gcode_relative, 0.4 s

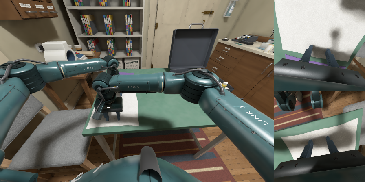R 365 151 20, -1 0 -100, -15 99 0, 44. L 542 180 20, 0 0 -100, -16 99 0, 44. Base. Head 6 40. Camera 114 8 418, 76 7 -65, 10 -100 0

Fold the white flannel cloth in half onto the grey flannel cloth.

T1 G91 G1 X0.7 Y-0.8 Z-1.0
T2 G91 G1 X0.5 Y0.7 Z-1.1
